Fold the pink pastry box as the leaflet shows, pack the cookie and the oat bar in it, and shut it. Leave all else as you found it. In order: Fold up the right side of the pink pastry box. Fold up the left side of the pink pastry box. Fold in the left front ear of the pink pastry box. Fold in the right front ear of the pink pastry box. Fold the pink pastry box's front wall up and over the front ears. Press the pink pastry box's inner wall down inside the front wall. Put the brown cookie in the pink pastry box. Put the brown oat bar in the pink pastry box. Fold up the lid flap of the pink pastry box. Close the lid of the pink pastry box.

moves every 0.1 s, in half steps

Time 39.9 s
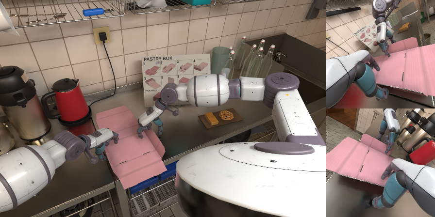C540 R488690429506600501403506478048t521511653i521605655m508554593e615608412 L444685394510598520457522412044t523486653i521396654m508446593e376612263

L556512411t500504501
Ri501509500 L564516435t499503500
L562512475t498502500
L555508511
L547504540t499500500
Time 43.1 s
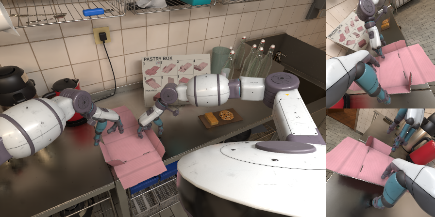C540 R488690429506600501403506478049t521511653i521606654m508554593e615608412 L444668403491599490432487428092t521508654i527374655m506417645e383599289

Ri500508500 Lt500506498i503496499m500462511
Lm500479501
hold
hold
hold
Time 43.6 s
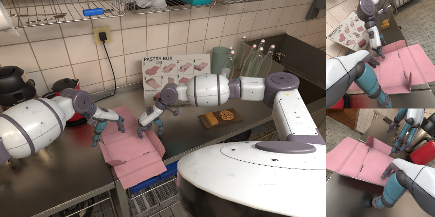C540 R488690429506600501403506478049t521511653i521605654m508554593e615608412 L444668403491599490432487428119t521514652i530370654m506370655e383599289

hold
hold
hold
hold
Ri501508501
hold
hold
hold
Ri501509499
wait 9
Ri500509499
hold
hold
hold
